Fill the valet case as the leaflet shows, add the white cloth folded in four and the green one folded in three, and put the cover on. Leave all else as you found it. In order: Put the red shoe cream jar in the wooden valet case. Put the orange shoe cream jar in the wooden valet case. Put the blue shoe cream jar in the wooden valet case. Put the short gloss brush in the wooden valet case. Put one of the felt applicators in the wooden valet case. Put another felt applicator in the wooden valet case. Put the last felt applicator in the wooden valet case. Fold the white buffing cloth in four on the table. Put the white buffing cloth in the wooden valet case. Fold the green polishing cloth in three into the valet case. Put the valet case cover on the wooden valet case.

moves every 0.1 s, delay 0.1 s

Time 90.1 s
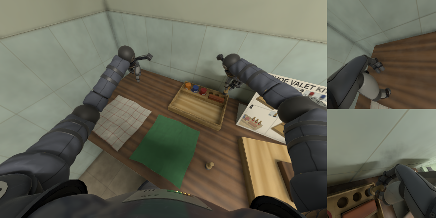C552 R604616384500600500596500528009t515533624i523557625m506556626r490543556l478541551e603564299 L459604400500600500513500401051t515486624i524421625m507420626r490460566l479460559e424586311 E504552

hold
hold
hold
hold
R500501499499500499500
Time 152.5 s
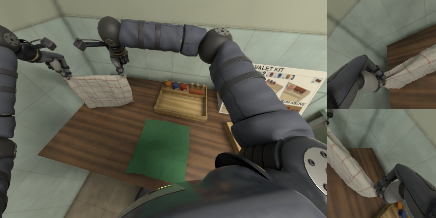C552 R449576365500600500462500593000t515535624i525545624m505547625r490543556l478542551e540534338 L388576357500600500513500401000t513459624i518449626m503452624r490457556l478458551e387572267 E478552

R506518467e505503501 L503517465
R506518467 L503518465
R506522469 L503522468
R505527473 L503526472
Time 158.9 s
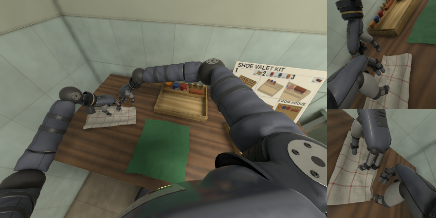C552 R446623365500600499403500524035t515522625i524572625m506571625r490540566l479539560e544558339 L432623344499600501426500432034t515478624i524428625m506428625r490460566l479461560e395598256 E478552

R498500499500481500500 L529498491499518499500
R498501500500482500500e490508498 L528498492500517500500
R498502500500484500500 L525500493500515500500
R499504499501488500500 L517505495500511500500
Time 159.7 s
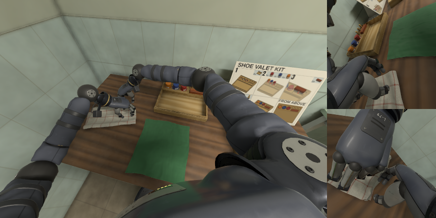C552 R445624364500600499401500487035t515522625i524572625m506571625r490540566l479539560e539563338 L448624339500600500408500462034t515478624i524428625m506428625r490460566l479461560e400598261 E478552

hold
R500510497500499500500 L500511500
R500521493500498500500 L500523499500498500500
R500528491500498500500 L501529499
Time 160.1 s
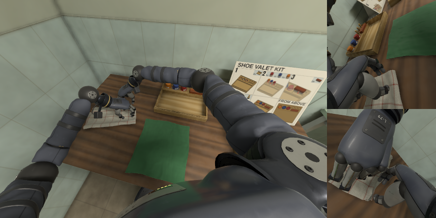C552 R445629363500600499401500486035t515522625i524572625m506571625r490540566l479539560e539566337 L448629339500600500408500461034t515478624i524428625m506428625r490460566l479461560e400600260 E478552

R500528493 L501528499500498500500
R500523496500499500500 L501523499
R500515498 L500515499
R500508499 L500508500
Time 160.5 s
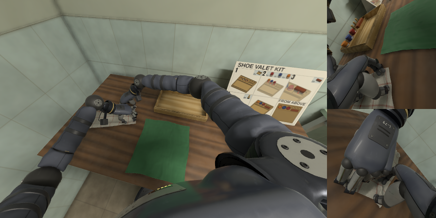C552 R444638361500600499401500484035t515521625i524571625m506571625r490540566l479539560e537571336 L448638339500600501409500459034t515478624i524429625m506429625r490460566l479461560e402603258 E478552

Rt500501499
L499507500i500499501
hold
Rt501504500i500497500m500497500 Lt500495500i500502501m500503501
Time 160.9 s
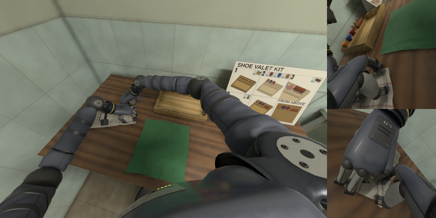C552 R444638361500600500401500484035t514521624i524571625m506571625r490540566l479539560e537572336 L448638339500600501409500459034t515479624i523430625m506429625r490460566l479461560e402603258 E478552

Ri500496500m500496500 Li500504500m500504500
Lt500495500i500505500m500504500
Rt501504500i500496500m500496500 Lt500495500i500505500m500505500
Rt501504500i500496500 Li500505500
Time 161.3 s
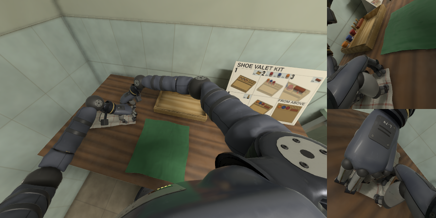C552 R444638361500600500401500484030t514523624i524568625m506567625r490540566l479539560e537572336 L448638339500600501409501459027t515475625i523433625m506434625r490460566l479461560e402603258 E478552

Rt501504500i500496500m500496500 Lt500495500i500505500m500505500
Rt500505500i500496500m500496501 Lt500495500i500505500m500505500
R500506501500500500500i500496500 Lt500495500i500505500m500505500
Rt500505500i500496500m500496500 Lt501494500i500506500m500505500
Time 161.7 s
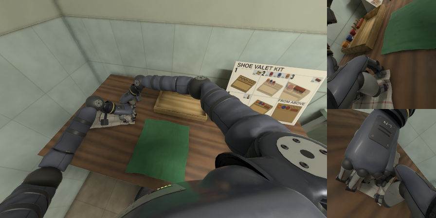C552 R444638361500600500401500485022t515525624i524563625m506562625r490540566l479539560e537571336 L448638339500600501409501459017t514470625i523438626m506439625r490460566l479461560e402603258 E478552

Rt500506500i500496500m500495500 Lt501494500i500506500m500505500
Ri500495500m500495500 Lt501494500i500500499m500505500
Rt500501500i500495500m500495500 Lt500494500m500505500
Ri500495500m500495500 Lt500494500i500498500m500505500
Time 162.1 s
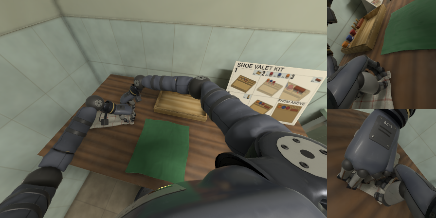C552 R444638361500600500401500485015t515528625i524557625m506557625r490540566l479539560e537571337 L448638339500600501409501459008t515465625i523440625m506444626r490460566l479461560e402603258 E478552

Ri500495500m500495500 Lm500506499
Ri500495500m500495500 Lt500499499i500499500m500506499
Ri500494500m500495500 Lm500506499
Ri499494499m500495500 Lt501487496i500504499m500504497r500500499l500500499
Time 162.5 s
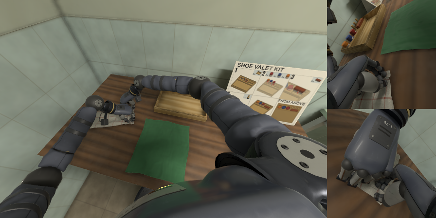C552 R444638361500600500401500485011t515526625i524552626m506552626r490540566l479539560e537571336 L448638339500600501409500459005t515464625i523440625m506449626r490460566l479461560e402603258 E478552

Rt500504500 Lt502477492i499509498m499508495r500500497l500500497
Rt500514497i498495498m499495497r500500499l500500499 Lt503470488i498512496m499511493
Rt501524493i497491496m499491495r500500497l500500497 Lr500500497l501499497
R502506502t502530489i496488494m499489493 L499506500r500500497
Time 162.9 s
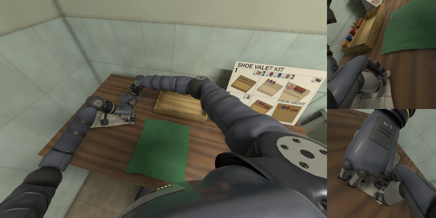C552 R444638361500600500401500485003t516531624i523549625m506548624r490540565l479540558e537571337 L448638339500600501409500459000t515460624i523444624m507447625r490460563l479460557e402603258 E478552

R499498502t502527490r500500497l501500497e501494501 L498498499r500500497l501499498
R497489501r500500497 L496488499r500500497l500500498
R496482501l501501498 L495482500r500500497l500500498
R497480500i498486494r500500497l500500498 L496481498l500500498
